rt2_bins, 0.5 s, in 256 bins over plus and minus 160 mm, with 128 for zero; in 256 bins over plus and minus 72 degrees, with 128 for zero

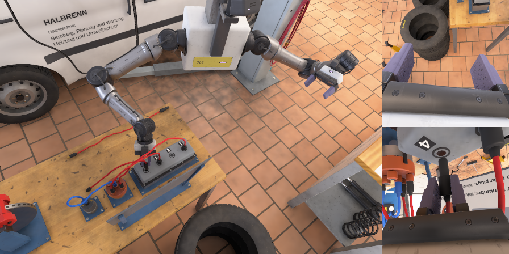R 556 -369 178, 61 -2 -79, 4 100 0, 20. L 387 412 476, 45 -71 -55, -89 -36 -27, 94. Camera 1040 -337 1263, -52 16 -84, 12 99 11

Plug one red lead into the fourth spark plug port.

0 129 127 120 127 128 128 255 128 128 128 128 128 128 0
